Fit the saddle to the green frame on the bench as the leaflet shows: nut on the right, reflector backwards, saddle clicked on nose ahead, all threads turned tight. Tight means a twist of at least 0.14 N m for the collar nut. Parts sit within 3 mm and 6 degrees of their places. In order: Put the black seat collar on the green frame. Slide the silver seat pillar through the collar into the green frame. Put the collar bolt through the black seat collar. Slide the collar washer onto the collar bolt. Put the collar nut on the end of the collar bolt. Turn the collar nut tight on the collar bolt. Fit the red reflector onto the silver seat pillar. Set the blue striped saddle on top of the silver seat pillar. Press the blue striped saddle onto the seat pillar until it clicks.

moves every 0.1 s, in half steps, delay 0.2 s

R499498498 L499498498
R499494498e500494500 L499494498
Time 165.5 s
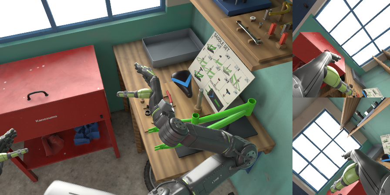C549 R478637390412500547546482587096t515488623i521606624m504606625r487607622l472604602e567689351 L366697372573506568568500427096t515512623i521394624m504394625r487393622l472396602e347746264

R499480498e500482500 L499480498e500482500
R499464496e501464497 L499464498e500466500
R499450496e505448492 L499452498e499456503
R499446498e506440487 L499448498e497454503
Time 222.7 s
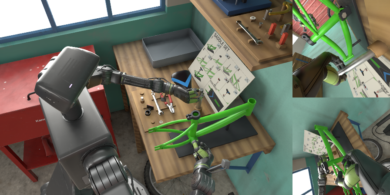C549 R542727383473500596562577518014t517526606i517567607m506544575r490540566l479539560e498714268 L555740461597501526474501597019t515470625i524436626m506436626r490460566l479461560e430720483

Lt504468486i498516494m499516492l501499497
Lt504467485i498518493m499517492r500500497l501499497
Lt504468486r500500497
Ll500500498
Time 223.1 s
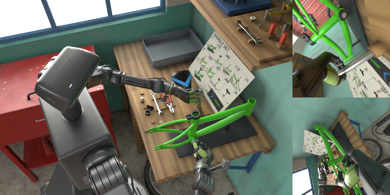C549 R542727383473500596562577518014t517526606i517567607m506544575r490540566l479539560e498714268 L555740461597501526474501597016t515469624i524439625m506439625r490460563l479461557e430720483

Lr500500497l500500498
hold
L497494499t504467485m501516493r500499497l500499498
L497476499
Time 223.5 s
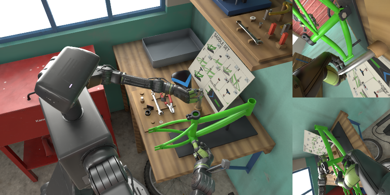C549 R542727383473500596562577518014t517526606i517567607m506544575r490540566l479539560e498714268 L555740461597501526474501597016t515470624i524439625m504439625r490460560l479460554e430720483

L498454501
L498440501r500499498l500499498
L497436499
L497436497500502500500
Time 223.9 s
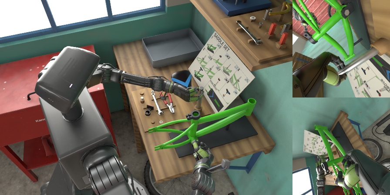C549 R542727383473500596562577518014t517526606i517567607m506544575r490540566l479539560e498714268 L555735461597501526474501597016t516470624i525439625m507439625r490459558l479459552e430717485

L495432493500506500500t502467485r499498499
L490424480500514500500
L484410465499522498500
L481402458499528498500
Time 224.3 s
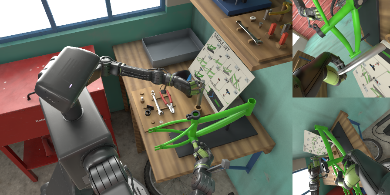C549 R542727383473500596562577518014t517526606i517567607m506544575r490540566l479539560e498714268 L555722461597501524476501597016t516470624i525439625m507439625r490458556l478458551e430708490

L482400453500530500500
L481400452500528500500
L480404448500526500500
L479410441500528500500
